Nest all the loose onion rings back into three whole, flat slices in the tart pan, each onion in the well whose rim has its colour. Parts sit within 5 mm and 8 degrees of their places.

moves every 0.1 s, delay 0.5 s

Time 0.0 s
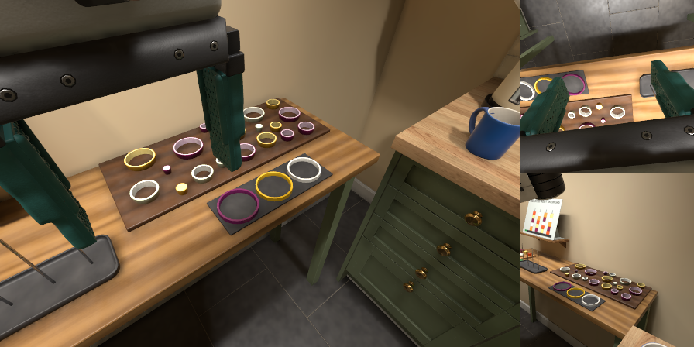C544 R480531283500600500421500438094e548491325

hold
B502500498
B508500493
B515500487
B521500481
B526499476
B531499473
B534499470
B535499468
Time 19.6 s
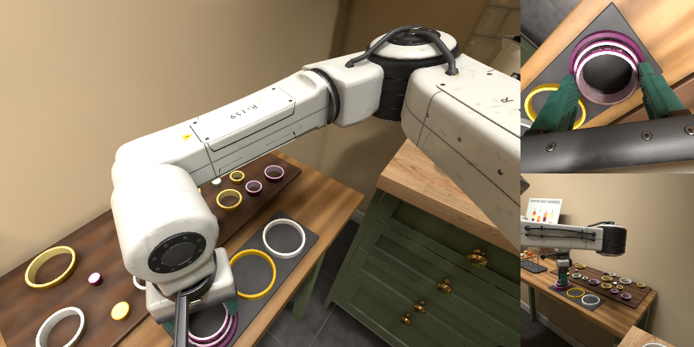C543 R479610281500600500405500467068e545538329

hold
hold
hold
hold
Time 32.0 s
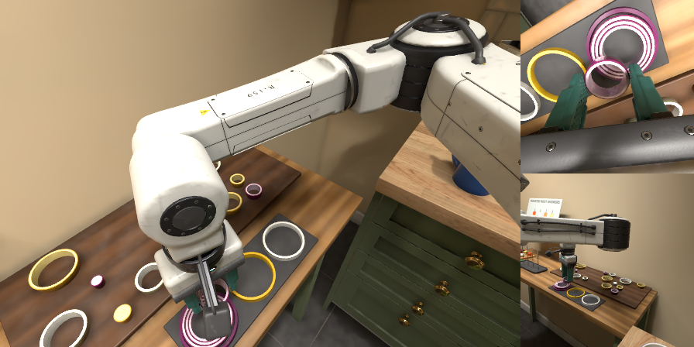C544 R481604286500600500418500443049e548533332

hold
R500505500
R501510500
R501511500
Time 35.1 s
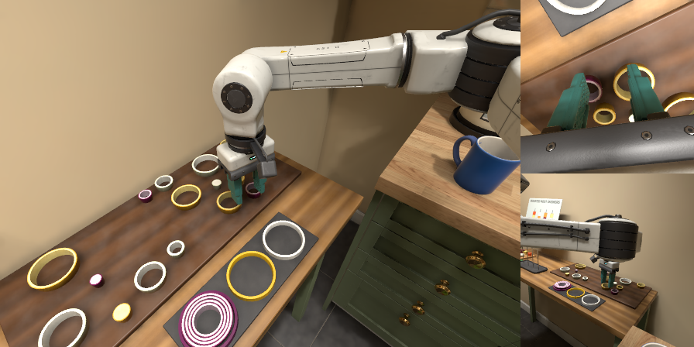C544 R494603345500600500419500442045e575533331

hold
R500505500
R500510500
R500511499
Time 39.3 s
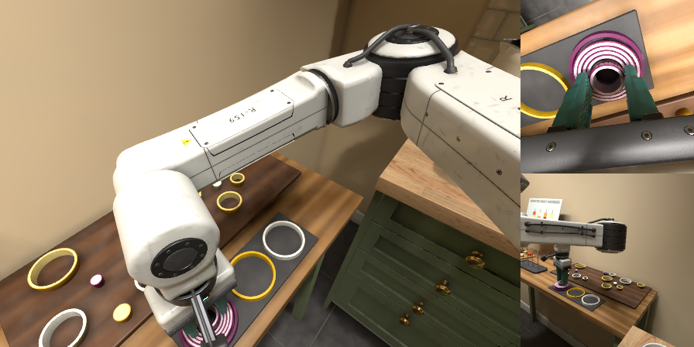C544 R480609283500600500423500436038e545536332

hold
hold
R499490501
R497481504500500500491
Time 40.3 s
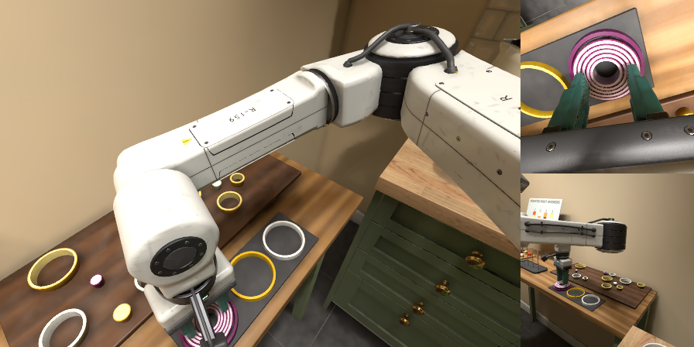C544 R479606284500600500423500436044e545533332

R469499544504496504500
R468500544504496504500
R468500544504496504500e485508498
R469500545504497504500
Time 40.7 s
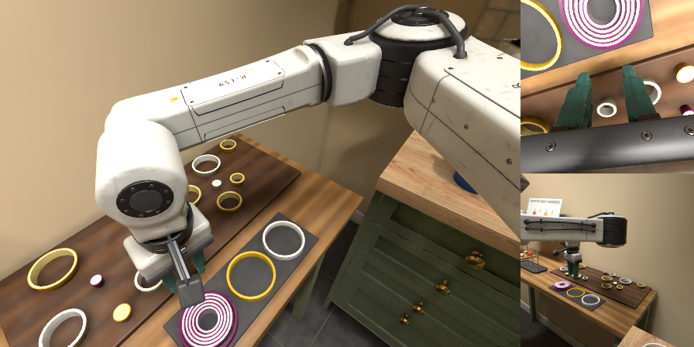C544 R467602300496600504427500432035e544530331

R469501544504497504500
R470501543504496503500
R473503538502496502500
R477504531501496501500
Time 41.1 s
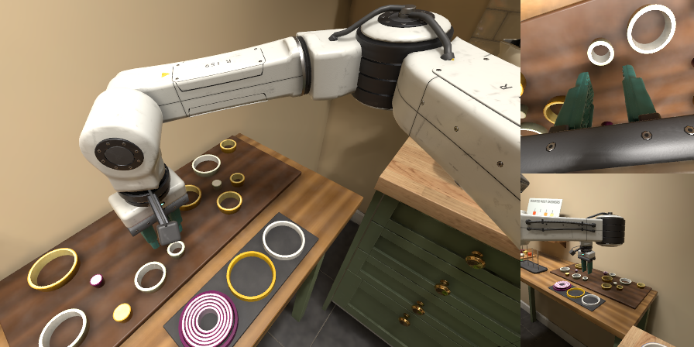C544 R453602319490599509431500427035e538532330

R484506522
R490506514501498501500
R496504506
hold
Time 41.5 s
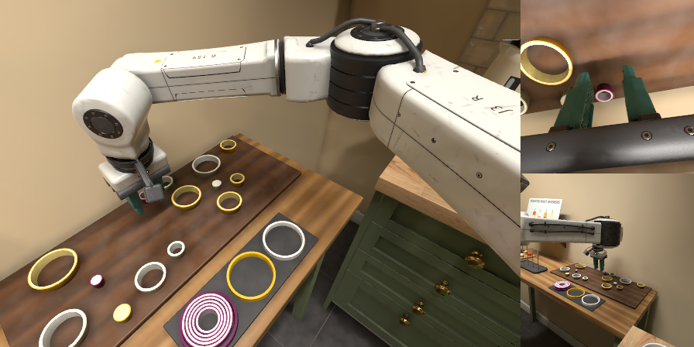C544 R440603338485598513435500424035e530535328

R500500500
hold
R500501500
R500506499
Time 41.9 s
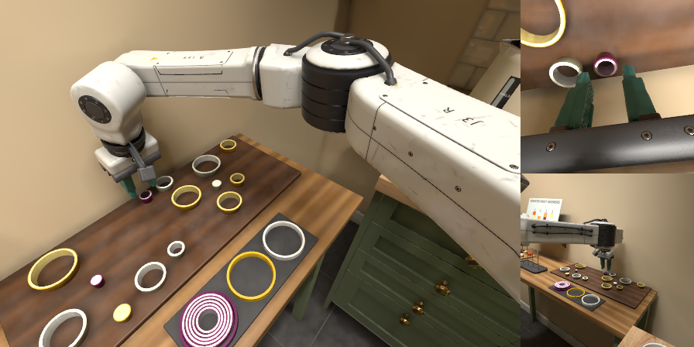C544 R434605346484598513438500421035e525537326

R500511500
R500511500
R500509500
hold
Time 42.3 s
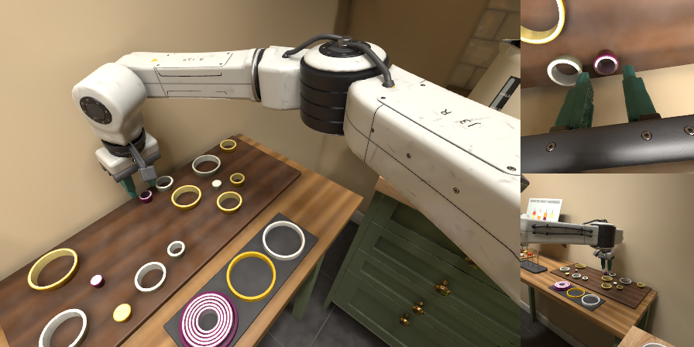C544 R434605346484598513438500421035e525538326

hold
hold
R500500500500500500490
hold
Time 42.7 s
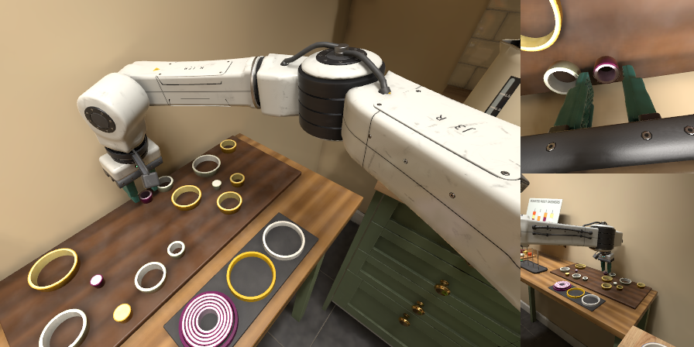C544 R434610346484598513438500421035e524540326

hold
hold
hold
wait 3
R500491500
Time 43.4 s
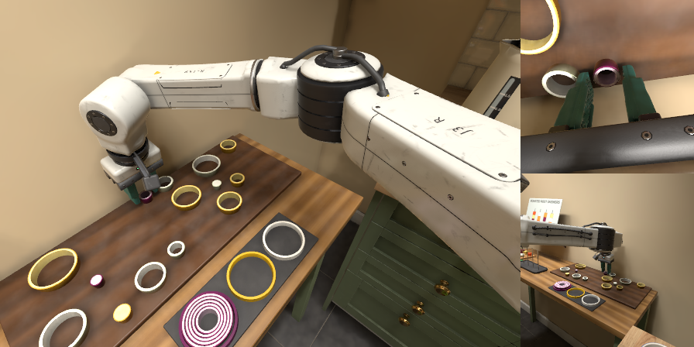C544 R434610346484598513438500421033e524540326

R501483498500502500500
R508479490500508500500
R515481480500515500500
R521486472500519500500
R524492468500519499500
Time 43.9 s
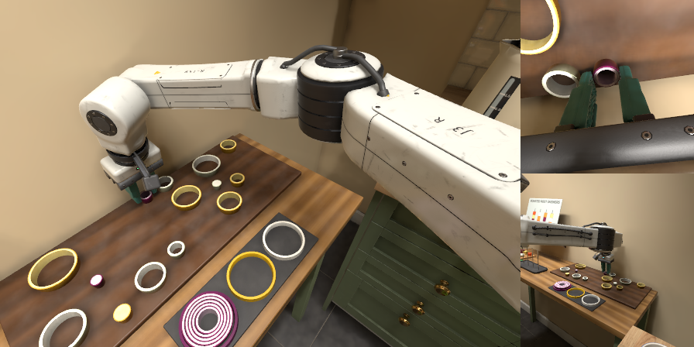C544 R434609346484598513438500421028e524540326

R525497466499519499500
R525499465499519500500
R526500465500520500500e510496502
R526500464500519499500
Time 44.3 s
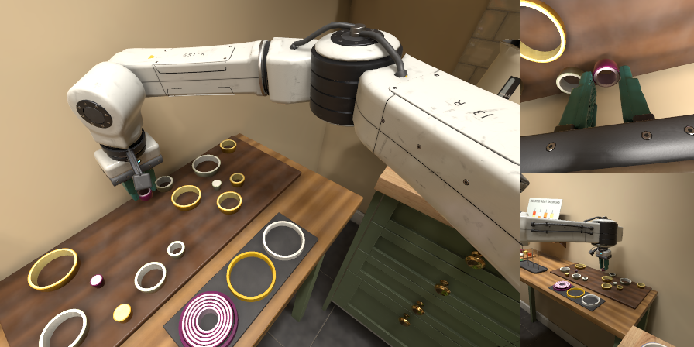C544 R440601339486598516424500434028e530533328

R526500465499519499500
R526499465499519500500
R526500465500520500500
R525500465500520499500
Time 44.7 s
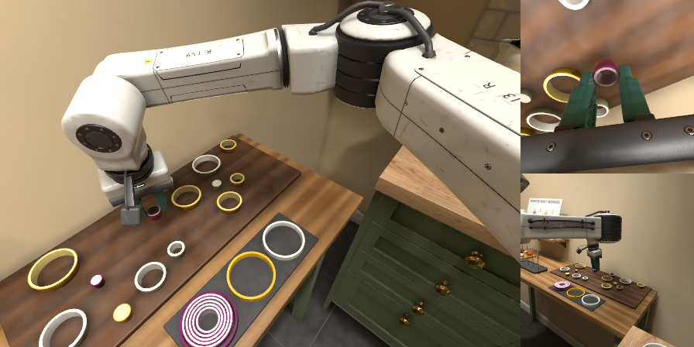C544 R451601324491598519409500458028e535529330

R525500465499519499500e498503500
R525501465499519500500
R525502465500519500500
R525504466500519500500
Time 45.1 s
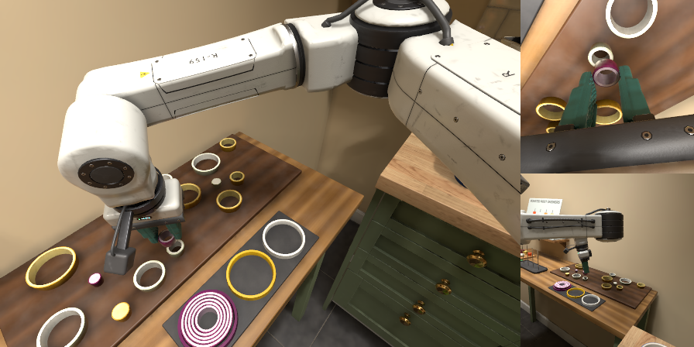C543 R461601307497598521401499486028e537528327

R522506470500519500500
R517508476500519499500
R511509485499514499500
R506509492499508500500
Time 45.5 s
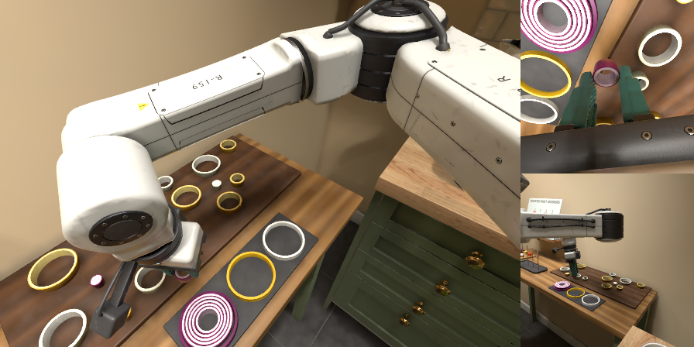C544 R473601295502598521401500514028e537528330

R503506497500504500500
hold
hold
hold
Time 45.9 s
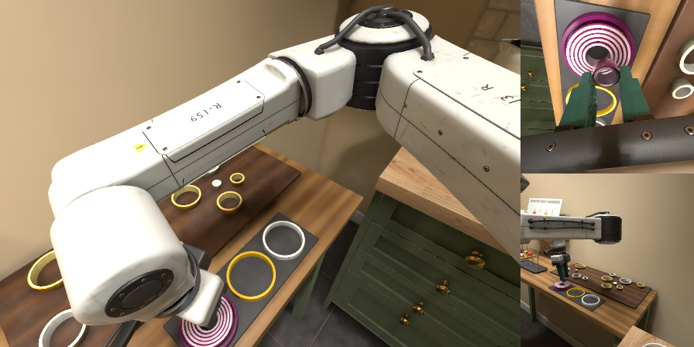C544 R480604285508598519408500538028e534531330

R499504499
R499509499
R499511500
R500509500500500500510
R500505500500500500505
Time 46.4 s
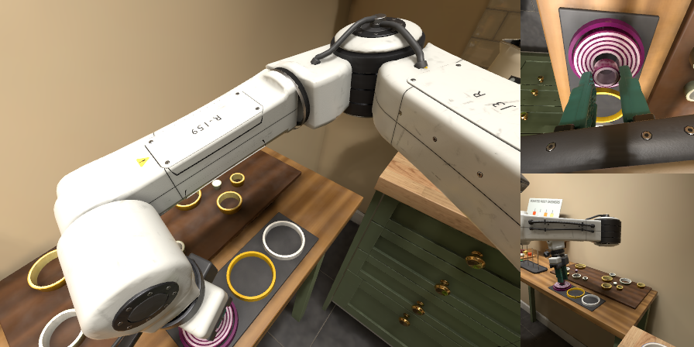C544 R481606284509598519409500541028e534533329

R500502500
hold
hold
hold
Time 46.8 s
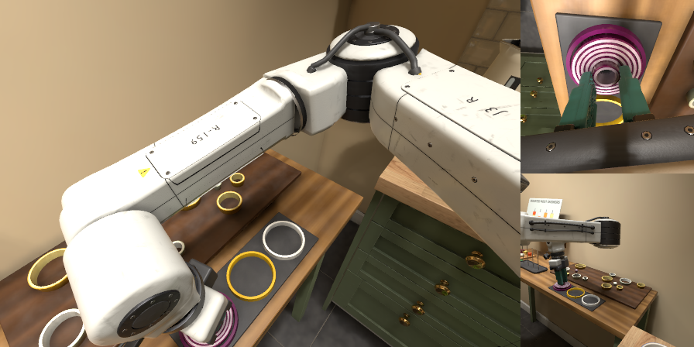C544 R481610284509598519409500541028e533535329

hold
R499491500
R495482501500500500495
R482480505
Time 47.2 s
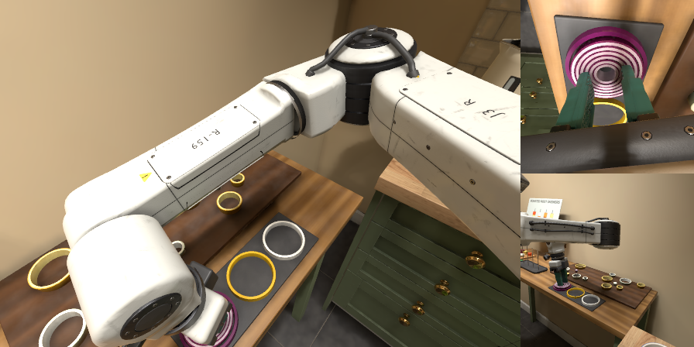C544 R481610284509598519409500541033e533535329

R468484509
R457490512498500501500e480502494
R453495513495500502500e481507494
R451498513494500503500e482508495
R451499513494499504500
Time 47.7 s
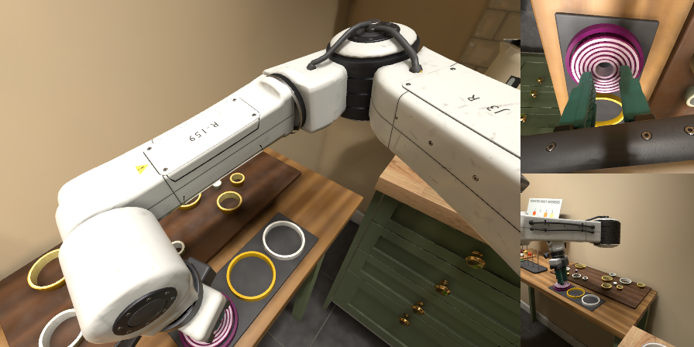C544 R479606284509598519409500541028e531532329

R451502513494500504500
R452502514494500503500
R457504512495500503500
R464505509495500504500
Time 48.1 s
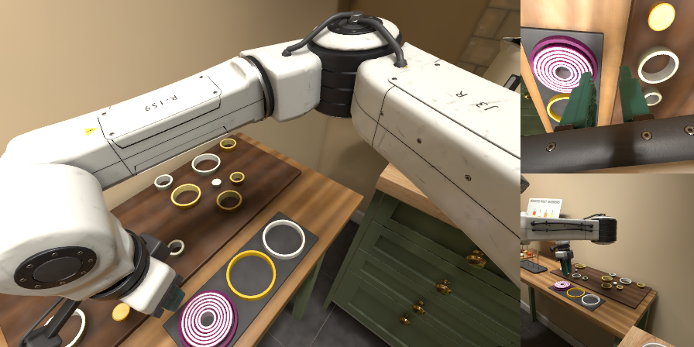C544 R461601289507599514409501542028e523532326

R476507506496500503500
R486508504498500502500
R494505502
R498502501500500501500
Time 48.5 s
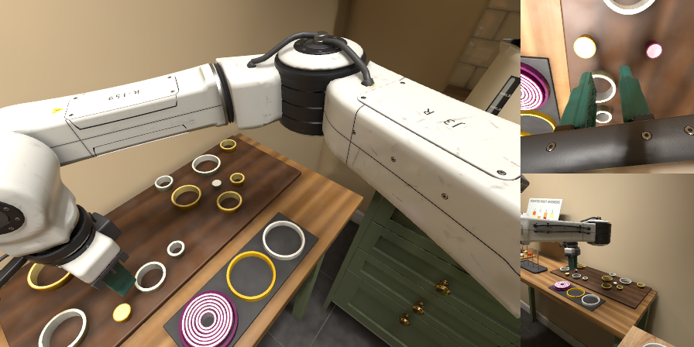C544 R440603294504600505409501541028e513537321

R500500500
hold
hold
R500505500
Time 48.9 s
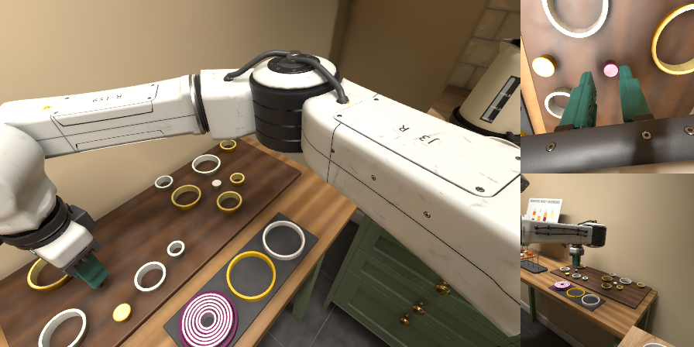C544 R431605297501600500409500542028e509540319

R500510500
R500512499
R500509500
R500505500
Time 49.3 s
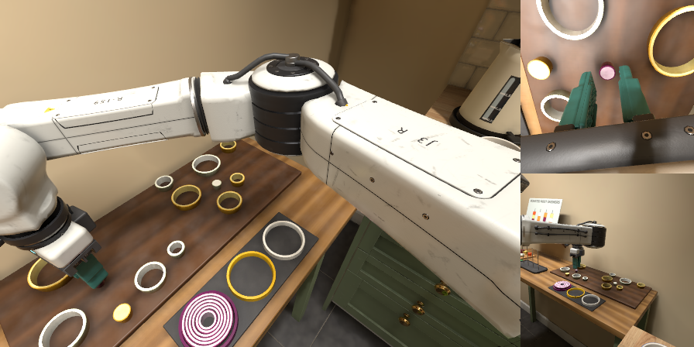C544 R431606297500600500409500542028e510540319

hold
hold
R500499500500500500487
R500500500
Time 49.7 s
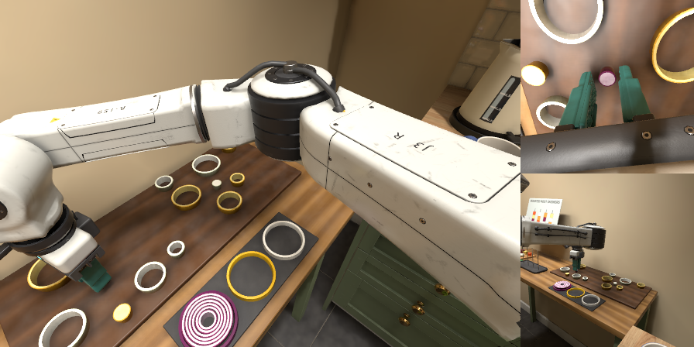C544 R430610297500600500409500542028e509542319

hold
hold
hold
hold
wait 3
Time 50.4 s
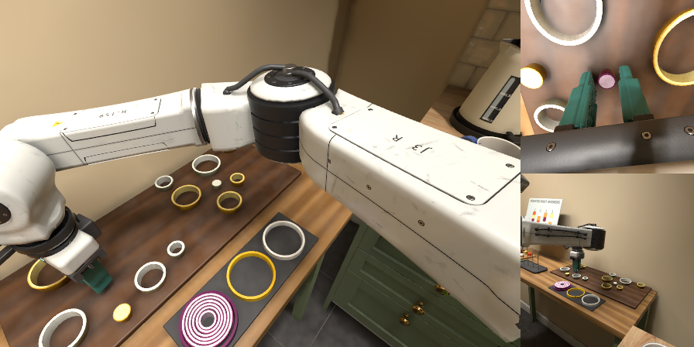C544 R430611297500600500409500542027e509542319

hold
R500491500
R502483499500498500500
R509480497500492500500
R517483495500486500500
R525487493500483500500
R529492491499482500500
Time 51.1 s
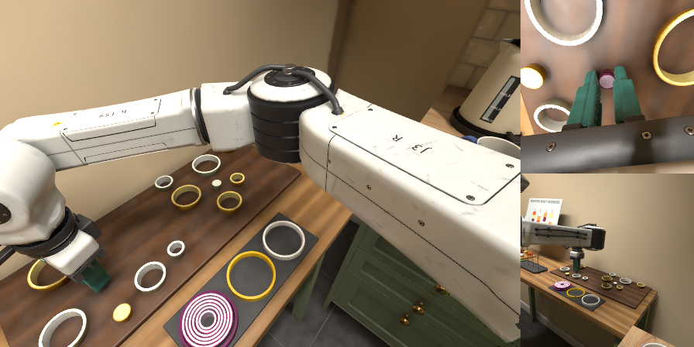C544 R430610297500600500409500542019e509542319

R531496490499482499500
R532498490500482499500
R532499490500482499500
R532500491500482500500
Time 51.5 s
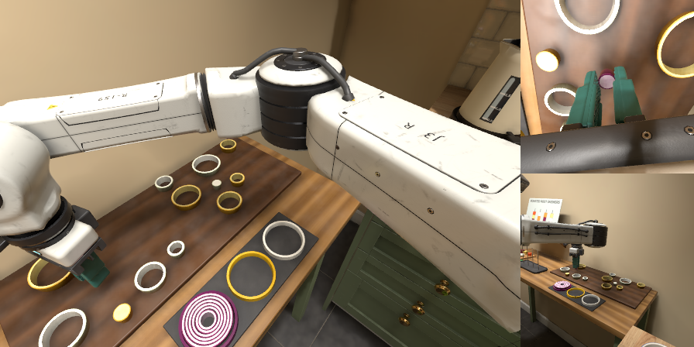C544 R435603295499600500404499528019e515537322

R531500491500482500500e523504507
R531500491500482499500e521502506
R531501490500482499500
R532501490499482500500
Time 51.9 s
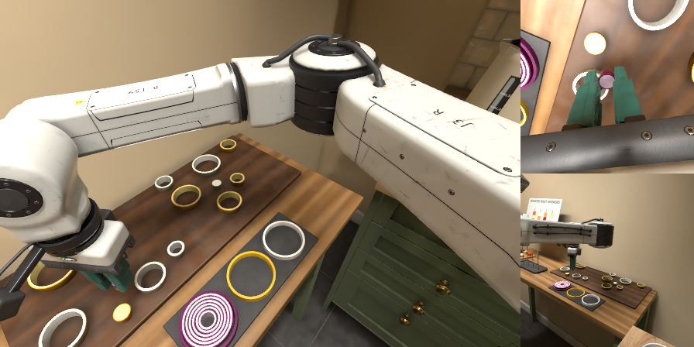C544 R449601291500600500400500502019e525536326

R532502491499482500500
R530504491500482499500
R526506491500482499500
R521508493500483500500
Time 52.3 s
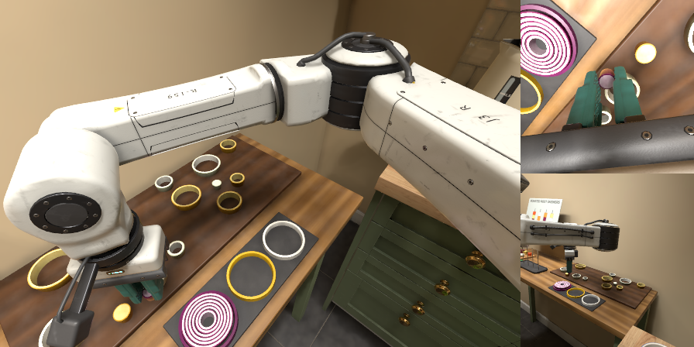C544 R462601288500600500403500475019e534537330

R513508496500487500500
R506507498500492500500
R503505499
hold
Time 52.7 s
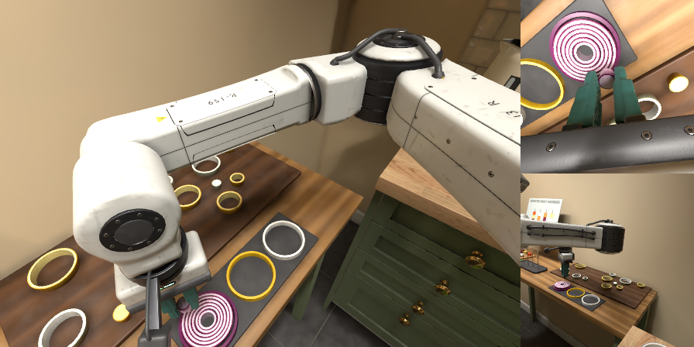C544 R475603284500600500414500450019e543537331

hold
hold
R500504500
R500509500
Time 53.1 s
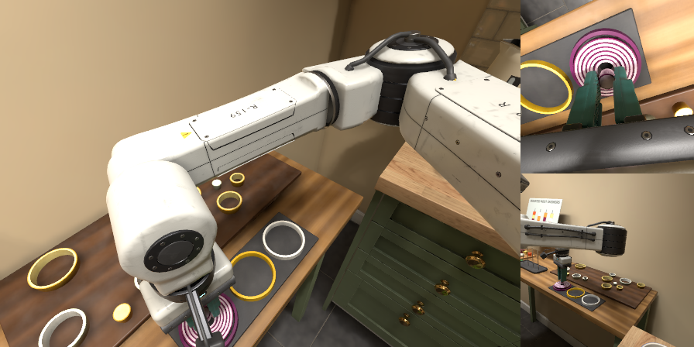C544 R480606283500600500423500436019e546538332

R500511500
R500509500500500500510
R500505500500500500506
R500502500
hold
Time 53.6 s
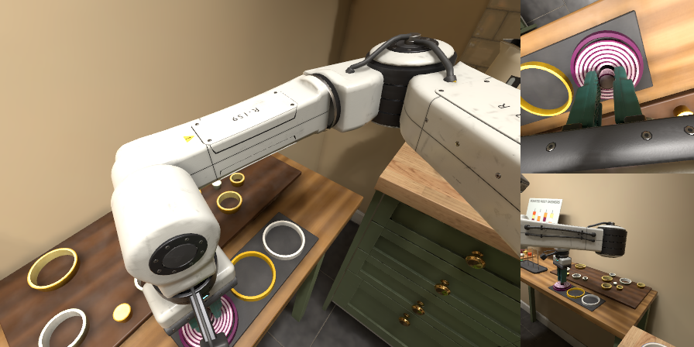C544 R480608282500600500423500436019e546539332

hold
R500500500
hold
hold
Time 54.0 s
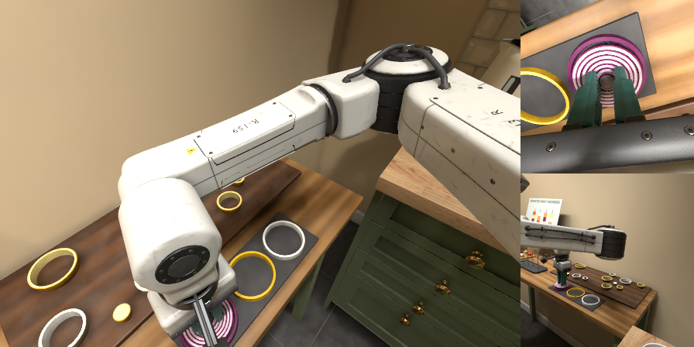C544 R480611283500600500423500436019e546540331

hold
R499491501
R495482502500500500540
R482479505501500500540
R468483509502500501540e477493497
R457489512502500502540
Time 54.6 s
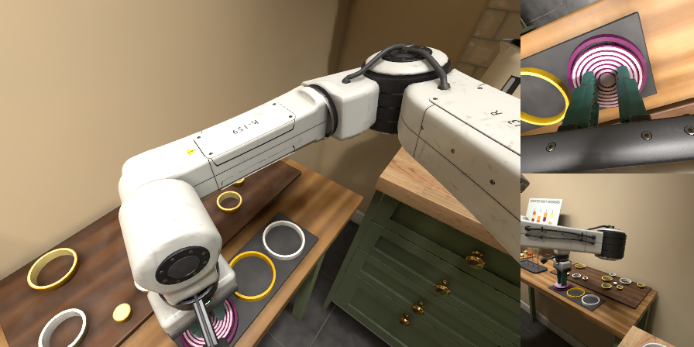C544 R480611283500600500423500436025e546540331

R453495514502500502540
R451498514503500502540
R450499514503500503538
R450500514503500503500
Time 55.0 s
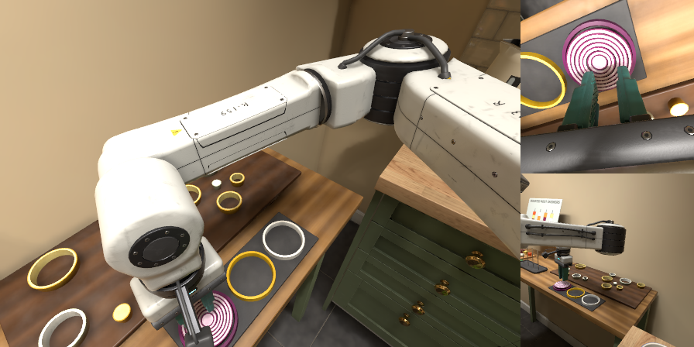C544 R473604285499600501423500436028e540536331

R450500515503500503500
R450499515503500503500
R450500515503500503500
R450500515503500502500
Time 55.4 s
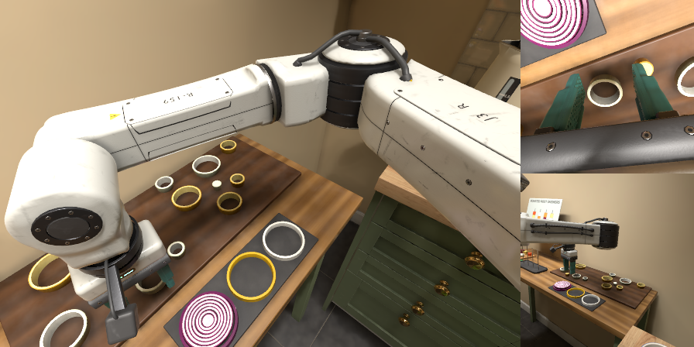C544 R452603290496600505423500436064e526536327

R451501514503500502500
R457502512
R465504511
R475506508
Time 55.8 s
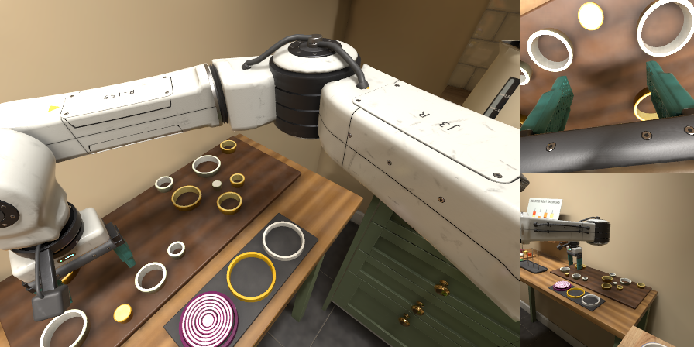C544 R431603296493599508423500436084e511536320

R485506505
R493504503
hold
hold
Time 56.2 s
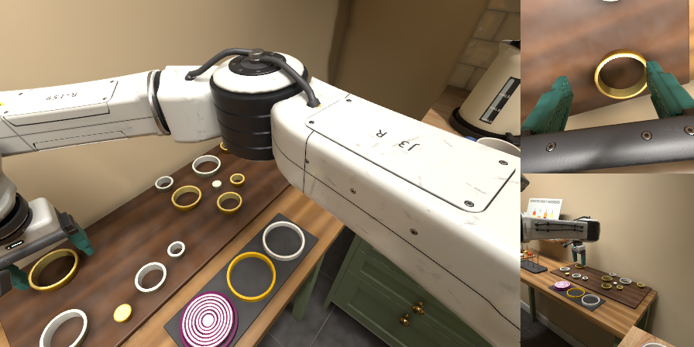C544 R413604301492599510423501437084e498537311

hold
hold
hold
R500499500
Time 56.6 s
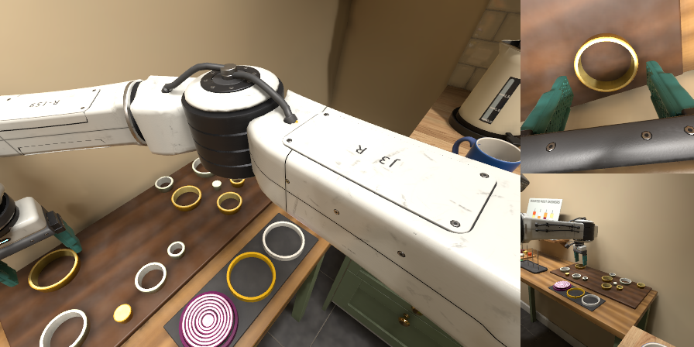C544 R408606303492599511423500436084e494538308

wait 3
R500506500
R500511500
R500513500
R500510500
hold
R501501500
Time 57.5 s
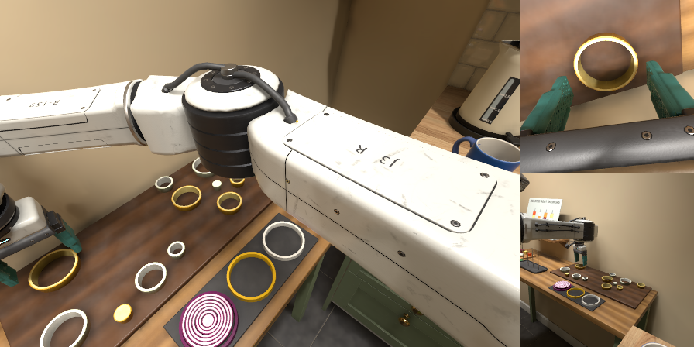C544 R408606303491599511423500436084e494539308

R501500500500499500488
hold
hold
hold
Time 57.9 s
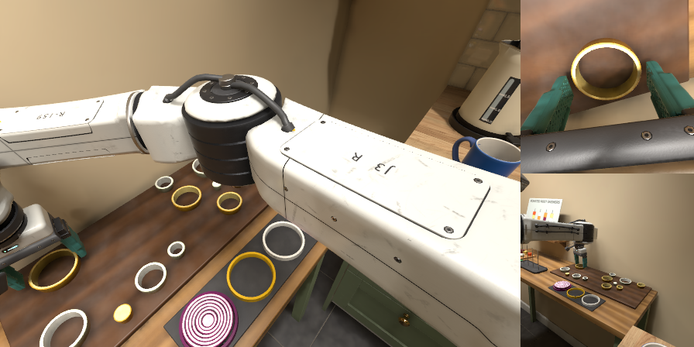C544 R408611303492599511423500436084e494541307

R500500500
hold
R500500499500500500497
hold
